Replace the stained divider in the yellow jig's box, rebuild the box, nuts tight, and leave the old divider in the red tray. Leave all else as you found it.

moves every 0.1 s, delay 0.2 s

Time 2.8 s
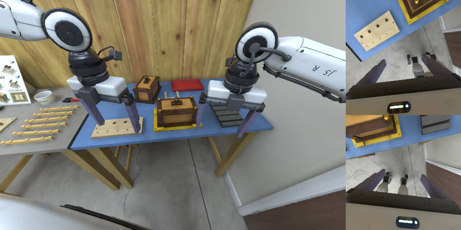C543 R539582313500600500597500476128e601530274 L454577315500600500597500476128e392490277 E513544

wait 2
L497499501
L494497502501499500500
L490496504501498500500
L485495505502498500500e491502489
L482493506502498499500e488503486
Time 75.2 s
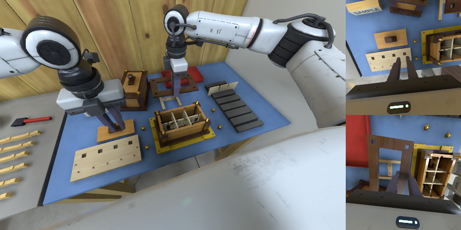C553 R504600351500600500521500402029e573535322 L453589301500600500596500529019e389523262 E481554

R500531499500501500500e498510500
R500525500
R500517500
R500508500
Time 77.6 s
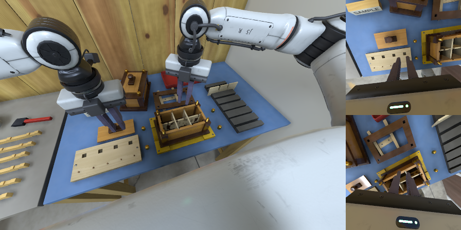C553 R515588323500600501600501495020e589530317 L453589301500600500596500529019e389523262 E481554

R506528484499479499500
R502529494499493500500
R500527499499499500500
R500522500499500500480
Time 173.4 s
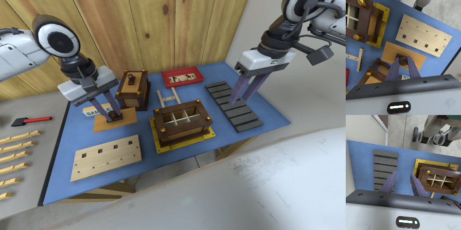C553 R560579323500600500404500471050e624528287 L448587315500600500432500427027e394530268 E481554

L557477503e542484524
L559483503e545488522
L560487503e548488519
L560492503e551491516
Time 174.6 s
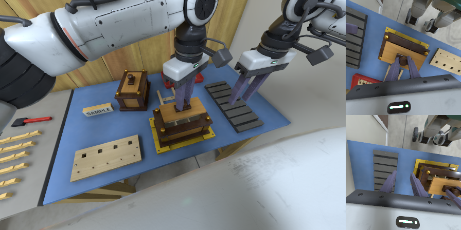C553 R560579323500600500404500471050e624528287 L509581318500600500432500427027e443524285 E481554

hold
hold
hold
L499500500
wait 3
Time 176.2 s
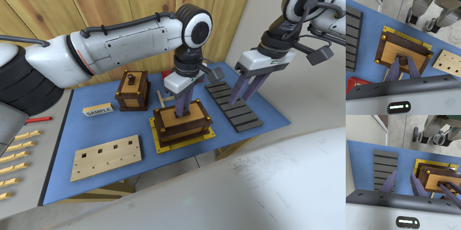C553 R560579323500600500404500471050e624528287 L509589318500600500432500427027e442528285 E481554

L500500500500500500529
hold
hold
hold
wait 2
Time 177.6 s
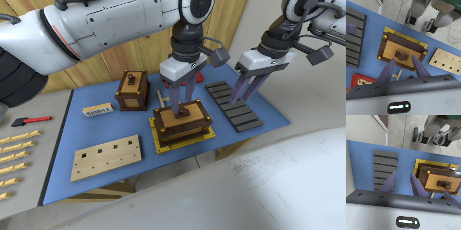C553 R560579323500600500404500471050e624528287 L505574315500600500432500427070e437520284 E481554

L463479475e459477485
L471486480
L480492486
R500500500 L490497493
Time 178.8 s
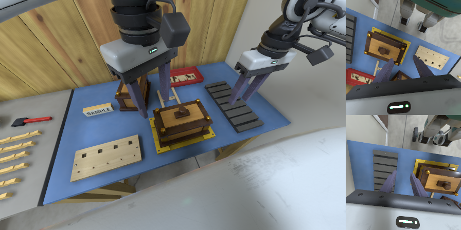C553 R560579323500600500404500471050e624528287 L488564303500600500432500427070e419513278 E481554

hold
hold
hold
hold
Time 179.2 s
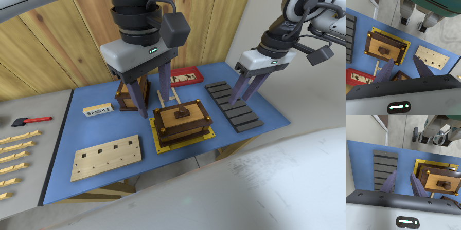C553 R560579323500600500404500471050e624528287 L488564303500600500432500427070e419513278 E481554

done
